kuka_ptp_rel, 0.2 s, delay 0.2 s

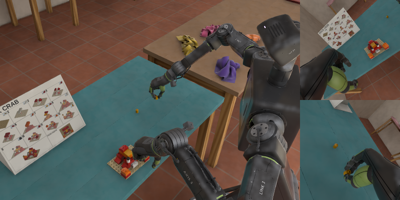R joints 84 62 -122 92 -135 24 -123, 515 -355 76, 0 -2 -100, 99 14 0, 7, tips 15 35 124, 23 57 126, 5 57 125, -10 41 58, -22 41 52. L joints 51 82 -37 127 85 -69 16, 400 288 335, 0 -1 -100, -88 47 0, 25, tips 14 -19 124, 15 -75 125, 6 -43 74, -10 -40 66, -21 -39 60. Torso joints 478. Base. Camera 257 917 1164, 17 -74 -65, -97 -26 4

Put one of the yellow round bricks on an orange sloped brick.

R: PTP_REL {A1 3.52, A2 -5.81, A3 -3.97, A4 1.85, A5 6.31, A6 -2.65, A7 -8.93}
R: GRIP(0.0)
L: GRIP(25.0)
